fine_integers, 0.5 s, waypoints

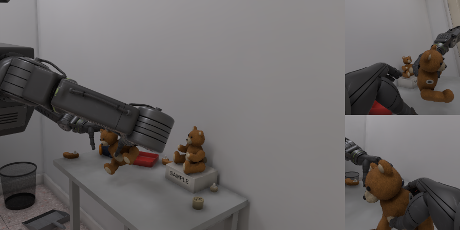R 473 -80 123, -3 52 -85, 88 41 22, 55, tips 12 7 104, 19 74 105, 4 74 105, -10 77 102, -23 71 92. L 491 42 120, -7 -78 -62, -66 50 -56, 81, tips 12 10 103, 17 -88 105, 3 -90 105, -11 -90 102, -23 -88 85. Base. Camera -274 -940 562, 75 61 -25, 65 -76 6
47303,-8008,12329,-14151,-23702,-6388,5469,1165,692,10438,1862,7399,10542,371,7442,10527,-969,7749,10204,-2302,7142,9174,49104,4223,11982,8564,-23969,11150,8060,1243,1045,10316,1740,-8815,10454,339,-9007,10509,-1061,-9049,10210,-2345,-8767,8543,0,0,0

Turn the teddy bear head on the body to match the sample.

46565,-15396,10770,-15870,-19199,-8913,3977,1463,5191,8938,1801,4912,10229,402,6036,10322,-954,6885,10203,-2246,6880,9160,45344,-1995,10008,3658,-30729,11339,8060,1247,1049,10313,1744,-8950,10373,337,-9049,10531,-1065,-9045,10214,-2349,-8770,8541,1,-2,1
